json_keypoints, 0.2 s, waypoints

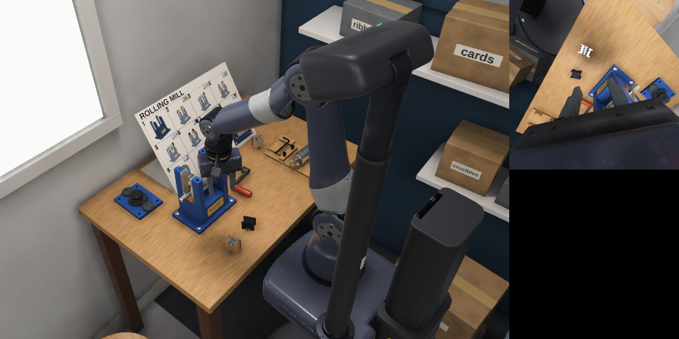R 409 67 218, 0 0 -100, 51 86 0, 49. Base. Camera -315 681 1171, 51 -52 -68, -72 -69 0
{"arm": {"points": [409.8, 66.7, 337.6, 391.8, 36.9, 217.7, 426.7, 96.4, 217.5]}, "base": [0.0, 0.0, 0.000]}

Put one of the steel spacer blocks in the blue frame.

{"arm": {"points": [396.1, 70.5, 317.2, 383.2, 38.1, 197.3, 407.9, 102.6, 197.1]}, "base": [0.2, 0.0, 0.000]}
